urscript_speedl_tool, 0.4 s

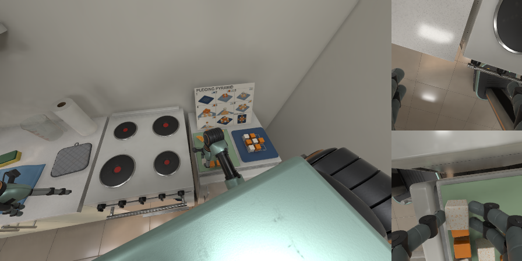R 55 701 301, -10 99 -4, -8 3 100, 27, tips 0 -22 146, 12 22 146, -12 22 147. L -566 547 76, 0 100 0, 91 0 41, 126, tips 0 75 145, 12 -74 147, -12 -74 147. Base. Head -24 54. Camera 791, 0 81 59, 100 0 0

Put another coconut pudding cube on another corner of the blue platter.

speedl(in_tool([-0.206, 0.098, -0.046, -0.06, -0.02, 0.70]), a=5) # right
rq_move(231) # right
set_thumb([0.000, 0.000, 0.000]) # right
set_index([0.000, 0.000, 0.000]) # right
set_middle([0.000, 0.000, 0.000]) # right
speedl(in_tool([0.000, 0.001, 0.000, 0.00, 0.00, 0.00]), a=5) # left
rq_move(0) # left
set_thumb([0.000, 0.000, 0.000]) # left
set_index([0.000, 0.000, 0.000]) # left
set_middle([0.000, 0.000, 0.000]) # left
set_base([0.000, 0.000, 0.000])
set_head([0.00, 0.00])
